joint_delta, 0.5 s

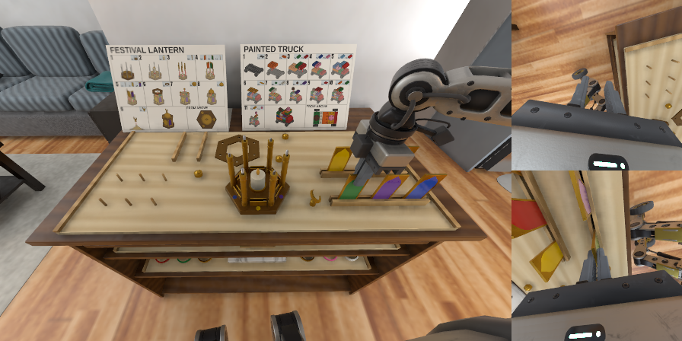R joints 106 71 -106 122 -86 86 -32, 362 -290 109, 0 0 -100, -99 15 0, 4. L joints 111 96 -90 119 -81 110 -101, 292 425 194, 0 0 -100, 81 -58 0, 30. Torso joints 353. Base. Head -9 46. Camera 120 -13 428, 69 -11 -72, -16 -99 0

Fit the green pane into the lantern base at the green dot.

R544496544489557566497502
